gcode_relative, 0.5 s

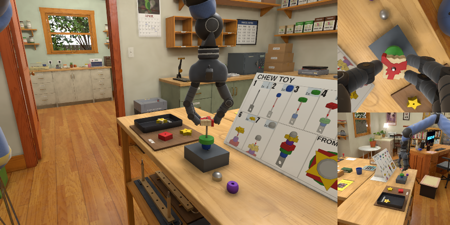R 547 -595 152, 1 -1 -100, -39 92 -1, 37, tips 0 -30 176, 15 30 178, -15 30 178. Base. Camera -42 -854 354, 79 54 -28, 56 -83 -2

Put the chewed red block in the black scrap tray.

G91 G1 X13.8 Y29.1 Z38.5 A0.4 B-0.2 C2.2 S22.7
